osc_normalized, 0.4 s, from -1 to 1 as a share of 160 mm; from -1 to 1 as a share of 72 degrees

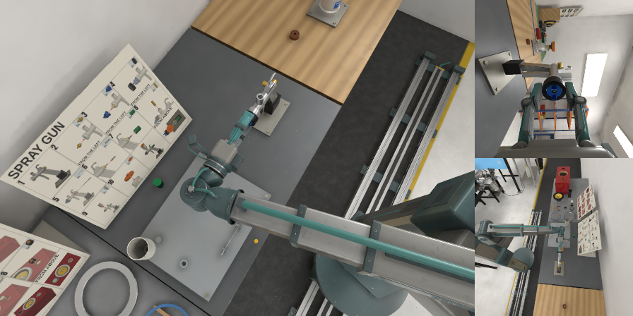R 112 -663 163, -98 -22 0, 0 0 100, 41. Base. Camera 365 -447 856, -23 -22 -95, -70 71 0

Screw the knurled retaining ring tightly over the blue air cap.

[-0.020, -0.003, 0.003, 0.000, 0.000, 0.000, 0.35, 0.000, 0.000, 0.000]
